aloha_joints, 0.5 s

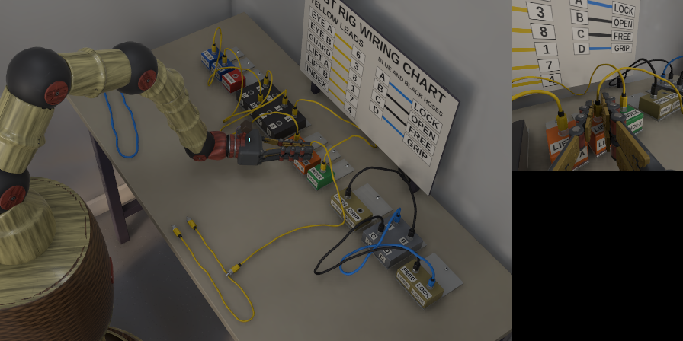R joints -36 41 66 54 -134 70 -14, 725 277 69, 99 -12 -12, -11 -99 2, 13. Torso joints 310. Base. Camera 378 -916 1502, 11 62 -78, 99 -17 1
[-0.632, 0.716, 1.155, 0.951, -2.341, 1.229, -0.249, 0.10, 0.310, 0.000, 0.000, 0.000]

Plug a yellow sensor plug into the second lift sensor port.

[-0.634, 0.712, 1.155, 0.954, -2.337, 1.227, -0.251, 0.19, 0.311, 0.000, 0.000, 0.000]
